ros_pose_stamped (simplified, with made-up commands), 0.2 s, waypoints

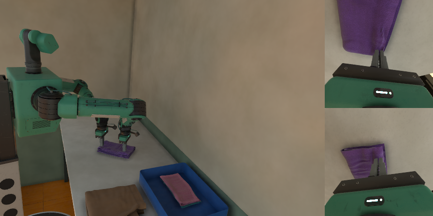R 574 -74 63, 3 3 -100, -75 -66 -4, 3. L 468 64 63, 3 3 -100, -75 -66 -4, 3. Base. Camera -173 -1333 889, 61 73 -32, 79 -61 11
right_pose: {position: {x: 0.5743, y: -0.0736, z: 0.0634}, orientation: {x: -0.912, y: 0.411, z: -0.007, w: 0.020}}
right_gripper: {position: 0.0031}
left_pose: {position: {x: 0.4678, y: 0.0639, z: 0.0625}, orientation: {x: -0.910, y: 0.413, z: -0.008, w: 0.018}}
left_gripper: {position: 0.0031}
base: {forward: 0.0000, left: 0.0000, turn_left: 0.000}

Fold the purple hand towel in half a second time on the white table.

right_pose: {position: {x: 0.5675, y: -0.0640, z: 0.0665}, orientation: {x: -0.912, y: 0.411, z: -0.004, w: 0.010}}
right_gripper: {position: 0.0066}
left_pose: {position: {x: 0.4671, y: 0.0631, z: 0.0647}, orientation: {x: -0.909, y: 0.417, z: -0.003, w: 0.014}}
left_gripper: {position: 0.0066}
base: {forward: 0.0001, left: -0.0001, turn_left: 0.000}
